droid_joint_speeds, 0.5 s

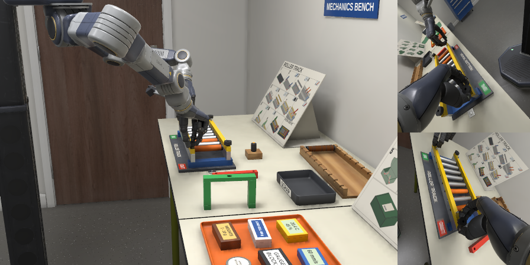R joints 72 88 -126 110 60 -22 20, 419 -233 93, -1 0 -100, 82 57 0, 17, tips 14 31 124, 23 63 125, 6 63 125, -10 43 56, -22 42 51. L joints 36 63 -85 67 100 -77 -82, 487 108 92, 0 -1 -100, 28 96 -1, 16, tips 16 -29 124, 25 -61 125, 7 -58 125, -10 -43 56, -22 -42 51. Torso joints 656. Base. Camera 16 -1517 511, 30 91 -28, 95 -32 -2

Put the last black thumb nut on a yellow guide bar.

[0.00, -0.01, 0.00, 0.00, -0.01, 0.00, 0.00, 0.98, 0.000, -0.008, 0.003, 0.001, 0.005, 0.002, 0.000, 0.003, 0.002, 0.000, 0.000, 0.000, 0.000, 0.000, 0.000, -0.10, 0.06, -0.01, -0.13, 0.08, -0.14, -0.25, 0.98, -0.001, 0.008, 0.003, 0.001, -0.005, 0.002, 0.000, -0.004, 0.003, 0.000, 0.000, 0.000, 0.000, 0.000, 0.000, 0.002, 0.000, 0.000, 0.000]
